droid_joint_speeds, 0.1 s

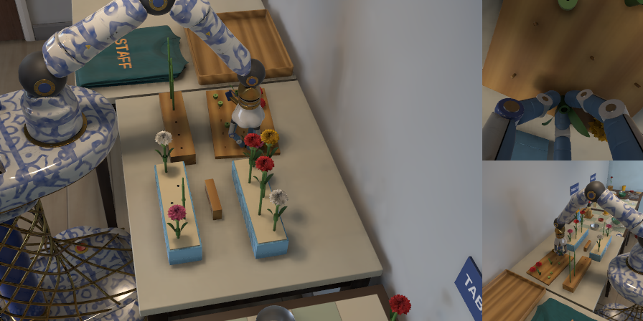R joints 16 51 -8 91 9 38 -4, 535 -192 29, 0 -1 -100, 91 -42 0, 9, tips 0 -12 147, 10 6 147, -12 7 147. Torso joints 566. Base. Camera -184 -1195 1225, 40 57 -72, 84 -54 4

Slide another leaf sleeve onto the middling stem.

[0.00, -0.19, -0.02, 0.10, -0.02, 0.09, 0.00, 1.00, 0.000, 0.000, 0.000, 0.000, 0.000, 0.000, 0.000, 0.000, 0.000, 0.000, 0.000, 0.000, 0.00]
